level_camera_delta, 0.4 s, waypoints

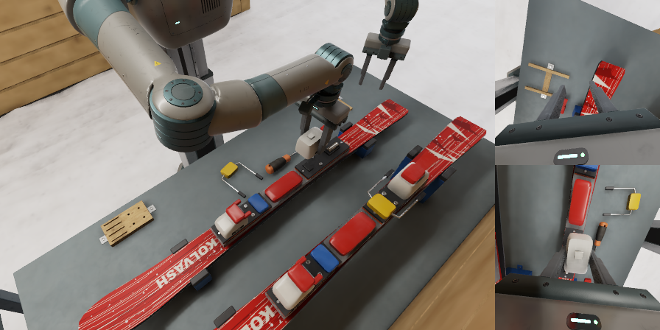R 161 621 516, -1 100 0, -66 -1 75, 55. L 419 657 818, 0 100 0, 91 0 -41, 60. Base. Camera 801, -3 81 58, 100 4 0

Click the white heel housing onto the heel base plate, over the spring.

R578539538500505499490 L500500500 B500500500
